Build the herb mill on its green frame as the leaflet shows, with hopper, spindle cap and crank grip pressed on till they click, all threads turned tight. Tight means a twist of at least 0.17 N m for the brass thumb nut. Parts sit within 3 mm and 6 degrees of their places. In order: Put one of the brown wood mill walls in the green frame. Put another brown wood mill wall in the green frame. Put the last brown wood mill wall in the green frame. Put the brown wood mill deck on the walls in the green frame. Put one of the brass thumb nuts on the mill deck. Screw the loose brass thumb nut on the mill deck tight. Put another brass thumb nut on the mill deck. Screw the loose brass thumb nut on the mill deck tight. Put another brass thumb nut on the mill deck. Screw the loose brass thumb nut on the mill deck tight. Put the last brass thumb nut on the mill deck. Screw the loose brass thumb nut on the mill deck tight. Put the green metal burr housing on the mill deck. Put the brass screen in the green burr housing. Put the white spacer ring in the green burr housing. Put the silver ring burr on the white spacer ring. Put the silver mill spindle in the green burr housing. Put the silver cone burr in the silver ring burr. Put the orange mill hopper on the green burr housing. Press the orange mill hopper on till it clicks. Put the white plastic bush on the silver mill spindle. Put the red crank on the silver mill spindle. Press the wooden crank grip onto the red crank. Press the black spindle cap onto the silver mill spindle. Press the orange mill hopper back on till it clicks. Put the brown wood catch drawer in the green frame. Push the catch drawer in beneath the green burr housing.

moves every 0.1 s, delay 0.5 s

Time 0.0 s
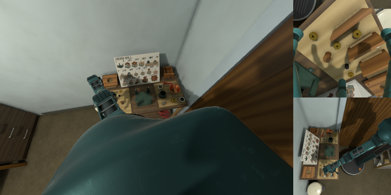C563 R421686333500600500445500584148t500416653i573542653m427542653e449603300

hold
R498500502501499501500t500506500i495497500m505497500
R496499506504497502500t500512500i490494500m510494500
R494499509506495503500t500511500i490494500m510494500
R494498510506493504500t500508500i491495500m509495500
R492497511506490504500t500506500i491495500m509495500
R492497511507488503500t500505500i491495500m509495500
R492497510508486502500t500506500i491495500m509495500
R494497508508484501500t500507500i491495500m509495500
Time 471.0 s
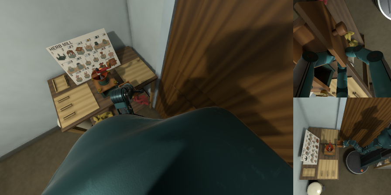C563 R462649325480597517458507409006t500490651i513507651m493504651e487639257

R484503492i470486479m520492488
R491501496i470486478m520493487
R496500498i470487478m520493487
Ri470487478m520493487
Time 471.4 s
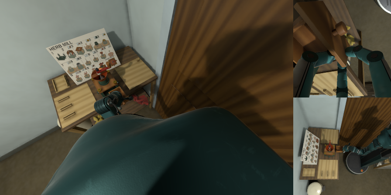C563 R444652314480597516460507409006t500490651i513507652m493504651e484640252

Ri470487479m520493488
R500499500i470487479m520493488
R498500502500501499500i470487478m520493488
R495502506501503496500i470487478m520493488
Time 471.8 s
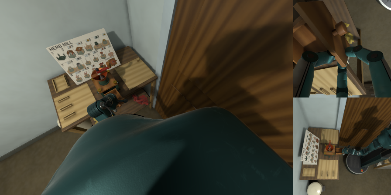C563 R440653312480597516460507408006t500490651i513507651m493504651e483640253

R491504511501505494500i470487478m520493488
R487504515501504495500i470487478m520493488
R486503518501503497500i470487478m520493488
R485501521i470487478m520493488
R485500522i470487478m520493488
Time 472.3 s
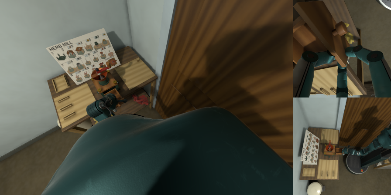C563 R439654313483597516459508409006t500490651i513507651m493504651e481639254

R484499523i470487478m520493488
R485500522i470487478m520493488
R486500520i470487478m520493488
R489501516i470487478m520493488
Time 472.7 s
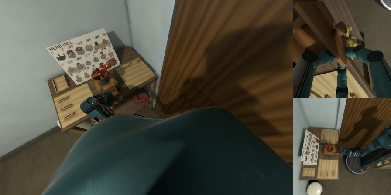C563 R434655319488598517455511411006t500490651i513507651m493504651e476638257

R493502511i470487478m520493488
R496502506i470487477m520494488
Ri469487477m520494488
R499500500i470487478m520494488
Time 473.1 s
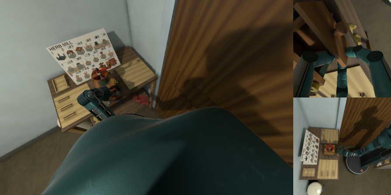C563 R428656328488598517455510411006t500490651i513507651m493504651e470635264

Ri470487478m520494488
Ri470487478m520494488
Rt500510494i480492488m512496493
Rt500502499i496498498m502499499
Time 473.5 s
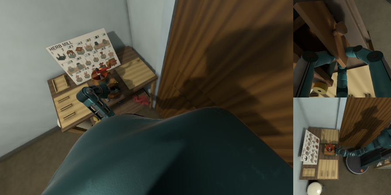C563 R425656332488598518455511411006t500490651i513507651m493504651e467633267

Rt500499500i501500500m499500500
Rt500499500i501500500m499501500
Rt500498500i501500500m499501500
Rt500498500i501501500m498501500
Rt500492500i506503500m491505500
Rt500492501i507504500m491505500
Ri504502500
Ri500500501m497502501
Ri498499500
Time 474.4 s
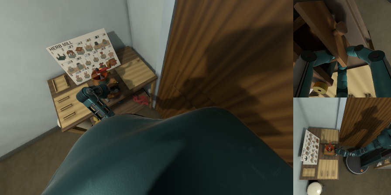C563 R425656332488598518455511411012t500487651i515509652m490506652e467633267

Rt500499500
hold
hold
R500490500t500497500i502501500m498501500
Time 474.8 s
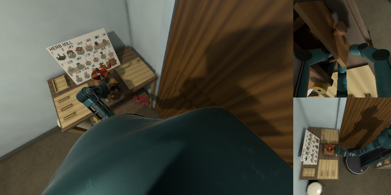C563 R425656332488598518455511411028t500479652i520512653m481511652e467633267

R500480500
R500473500m498501500
R501474500
R506478498503500502500
R513484496507500505500
R521493494511499508500
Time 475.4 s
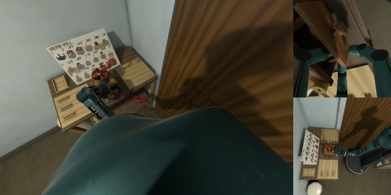C563 R425654332488598518455511411030t500476652i520512652m480511653e466633268

R525499493514499510500
R528504491516500511500
R527507492516500511500
R522514493516500511500
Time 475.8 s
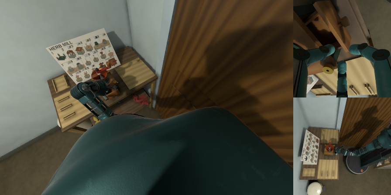C563 R427644332486597521455513411033t500475652i521512652m479512653e466632268

R517521495516500510500
R510527496514500509500
R504529498511499508500
R501525499508499506500
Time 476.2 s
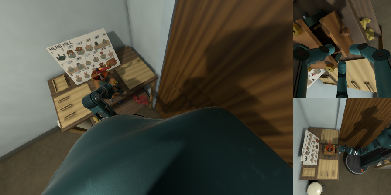C563 R436644329473588539453523415033t500475652i521512652m479512653e483639254

R500518499505500503500
R500509499503500502500
R500503500
hold
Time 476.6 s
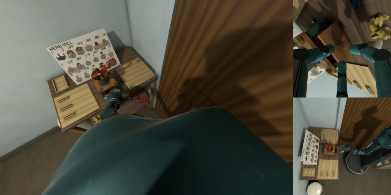C563 R442652328462574556450534420033t500475652i521512652m479512653e499640237

hold
R497501504
R495502508
R494503509500499499500
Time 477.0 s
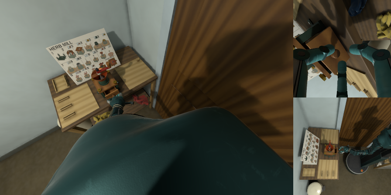C563 R442658328458568560449536422033t500475652i521512652m479512653e503639234

R495502508
R495502507
R495501506
R497501504
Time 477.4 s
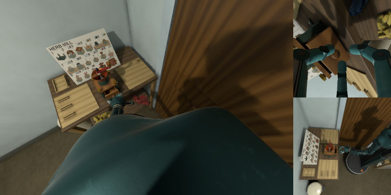C563 R441658329458568560448536422033t500475652i521512652m479512653e501640235

hold
hold
hold
Rt500505500i495497500m505497500
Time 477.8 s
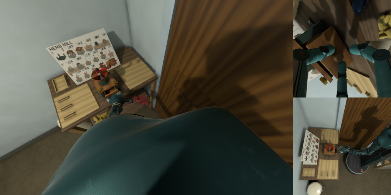C563 R439659332458568560450537422033t500475652i521512652m479512653e499640237

Rt500510500i491495500m510494500
Rt500504500i498499499m502499499
Rt500502498i495497497m506497496
Rt500507495i490494493m512493492
Rt500513494i484491491m518490490
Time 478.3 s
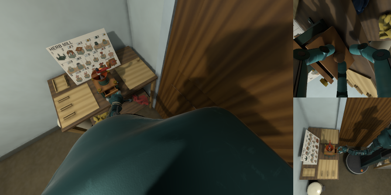C563 R439660333458568560449537422031t500476652i520512652m480512653e498640238

Rt500512494m516491491
Rt500511496i495497498m513492494
Rt500508496i498499499m510494495
hold
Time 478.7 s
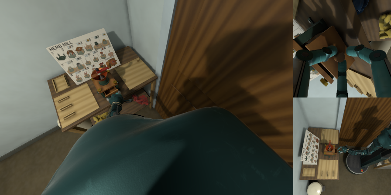C563 R439660333458568560449537422020t500480652i514508650m484509651e498640238

Ri497498499m510493495
R498500502m510493495
R494500506
R491500511i497497498m510493495
R490500513i497497498m509493495
R490500512i497497498m509493495
R491500511i497497498m509493495
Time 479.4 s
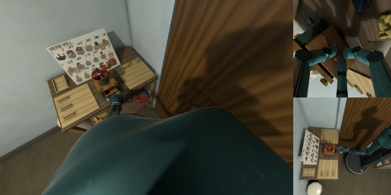C563 R438660333458568560449537422015t500481651i509505648m485509651e498640238

R493500508i497497498m509492495
R496500506i497497498m509492495
R498500504i497497498m509492495
R500500503i497497498m509492495
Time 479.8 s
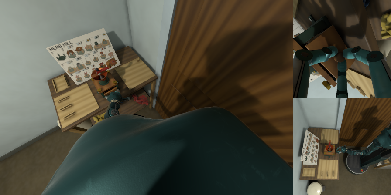C563 R435660338458568560449537422015t500481651i509505648m485509651e494640242

R500500503i497497498m509492495
R499500503500503500500i497497498m508492495
R497500502500504500500i497496498m508491495
R496500502i497496498m508491496
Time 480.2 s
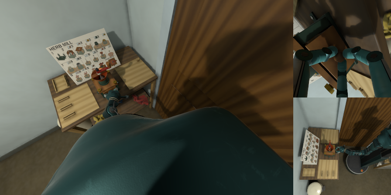C563 R433660340458568560449537422015t500481651i509505648m485509651e492641244

Ri497496498m508491496
R498500501i497496498m508491495
Ri497496498m508491495
Ri497496498m508491495
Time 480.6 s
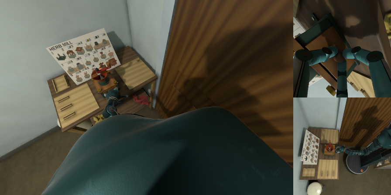C563 R432660341459568561447537423015t500481651i509505648m485509651e490641246

Ri497496498m508491495
Ri497496498m508491495
Ri497496498m507491495
Rt500505498i499498499m504495498
Rt500499500i499500500m501500500
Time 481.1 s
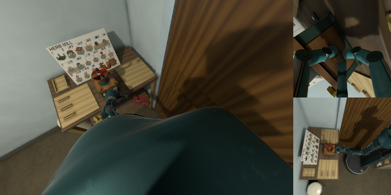C563 R431660342460568561447537424015t500481651i509505648m485509652e490640247

Ri501500500m499500500
Rt500499500i502501500m499501500
Rt500498500i502501500m498501500
Ri502501500
hold
Ri505503502m497502500
R501500500i507504503
Rt500499501i507504503
R501500499i505503502
R501500498i503502501
R504500494t500499500
R508499488
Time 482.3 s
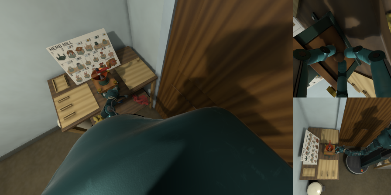C563 R431660342460568561447537424022t500477651i513507649m482511652e490640247

R512497483
R514494480
R515488479
R514479481
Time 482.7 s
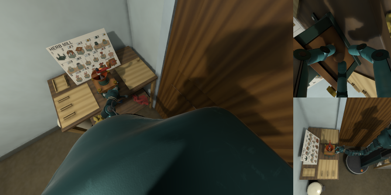C563 R432660341460568561447537424030t500476652i520511652m479512652e491640246

R512468483
R510458484
R509456486
R508461488
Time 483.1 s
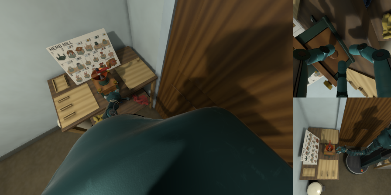C563 R437658334460568561447537424031t500476652i520512652m479512652e497640240

R506471491
R504480494
R503488497
hold
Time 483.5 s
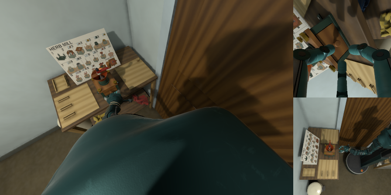C563 R442644327460568561447537424031t500476652i520512652m479512652e499640238

hold
hold
hold
hold
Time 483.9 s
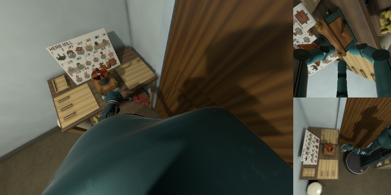C563 R444633324460568561447537424031t500476652i520512652m479512652e497640240

hold
hold
hold
hold
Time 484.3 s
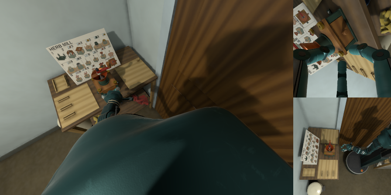C563 R444632323460568561447537424031t500476652i520512652m479512652e497640240

hold
hold
hold
hold
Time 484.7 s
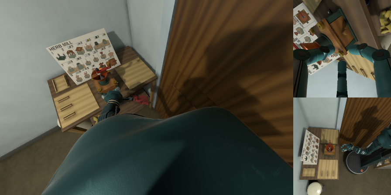C563 R444632324460568561447537424031t500476652i520512652m479512652e497640240

hold
hold
hold
hold
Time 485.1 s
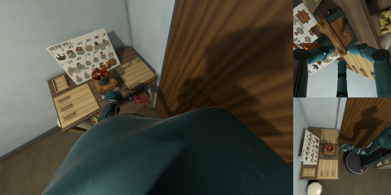C563 R444632324460568561447537424031t500476652i520512652m479512652e497640240

done
